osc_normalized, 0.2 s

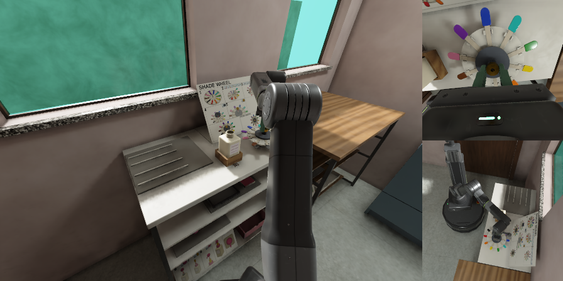R 600 344 93, 0 0 -100, 95 -31 0, 27. Base. Head 42 34. Camera -103 61 496, 62 56 -55, 67 -74 0

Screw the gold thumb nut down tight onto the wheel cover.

[0.000, 0.000, 0.000, -0.001, -0.001, -0.625, 1.00, 0.000, 0.000, 0.000, 0.000, 0.000]
